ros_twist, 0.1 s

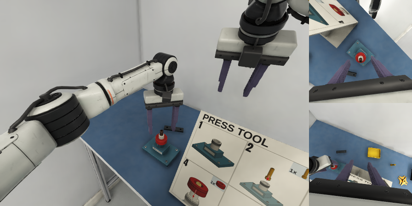R 549 -182 1199, 40 -14 -90, -34 -94 0, 55. L 589 18 992, 0 0 -100, -28 96 0, 80. Base. Camera 159 8 1391, 84 8 -54, 9 -100 0

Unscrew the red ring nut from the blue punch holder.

right_twist: {linear: {x: 0.000, y: 0.000, z: 0.000}, angular: {x: 0.00, y: 0.00, z: 0.00}}
right_gripper: {position: 0.055}
left_twist: {linear: {x: 0.006, y: 0.001, z: -0.113}, angular: {x: 0.00, y: 0.01, z: -0.61}}
left_gripper: {position: 0.066}
cmd_vel: {linear: {x: 0.000, y: 0.000}, angular: {z: 0.00}}
